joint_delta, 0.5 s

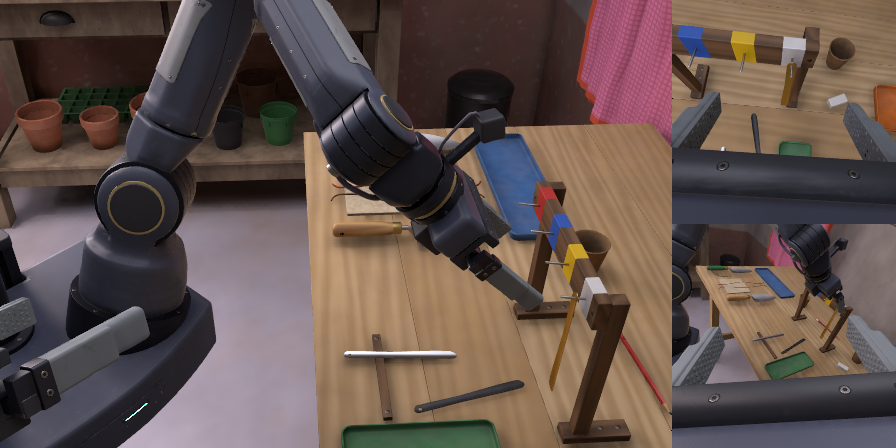R joints -1 10 -3 94 57 91 54, 393 -78 427, -14 97 -21, 91 21 35, 110. L joints 40 12 50 109 99 -61 91, 497 359 270, 50 52 -69, 72 -70 0, 110. Torso joints 508. Camera 760 -226 773, -53 60 -60, 75 66 0

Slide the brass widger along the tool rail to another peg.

L497546479495463508520460
